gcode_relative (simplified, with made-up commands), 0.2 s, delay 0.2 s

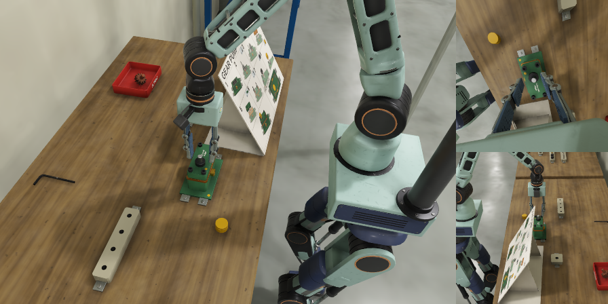R 437 65 127, 1 0 -100, 100 0 1, 46. Base. Camera 254 703 822, 12 -68 -72, -98 -21 3

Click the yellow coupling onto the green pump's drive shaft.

G91 G1 X-26.5 Y40.1 Z-0.9
